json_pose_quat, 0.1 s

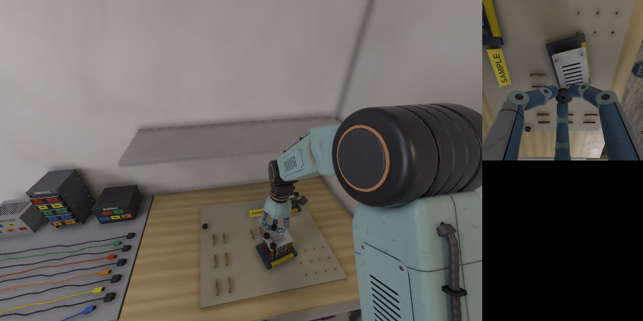R 462 4 149, 1 0 -100, -87 49 0, 19, tips 0 -16 146, 15 9 146, -16 9 146. Base. Camera 56 195 734, 81 -14 -56, -17 -99 0
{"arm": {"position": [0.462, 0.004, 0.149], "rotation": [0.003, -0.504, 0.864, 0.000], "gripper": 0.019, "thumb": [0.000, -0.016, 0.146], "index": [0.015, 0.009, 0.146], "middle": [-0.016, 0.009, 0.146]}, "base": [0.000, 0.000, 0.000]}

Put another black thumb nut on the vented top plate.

{"arm": {"position": [0.468, -0.029, 0.148], "rotation": [0.000, -0.563, 0.827, -0.003], "gripper": 0.004, "thumb": [0.000, -0.012, 0.145], "index": [0.010, 0.005, 0.144], "middle": [-0.010, 0.005, 0.144]}}
